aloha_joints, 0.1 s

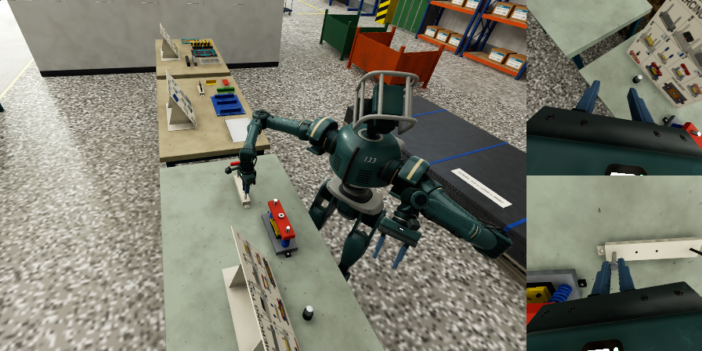R joints 73 78 -77 114 -95 87 56, 386 -370 91, 0 0 -100, -34 -94 0, 15. L joints 86 71 -58 132 -112 96 64, 442 302 298, 66 12 -74, 18 -98 0, 50. Torso joints 420. Base. Camera 1081 326 1024, -58 -49 -65, -69 73 6
[1.495, 1.246, -1.012, 2.303, -1.951, 1.670, 1.121, 0.46, 1.266, 1.362, -1.352, 1.990, -1.660, 1.525, 0.972, 0.13, 0.420, 0.000, 0.000, 0.000]

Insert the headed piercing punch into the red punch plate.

[1.495, 1.247, -1.012, 2.304, -1.951, 1.670, 1.121, 0.46, 1.278, 1.364, -1.342, 1.993, -1.649, 1.543, 0.973, 0.00, 0.421, 0.000, 0.000, 0.000]
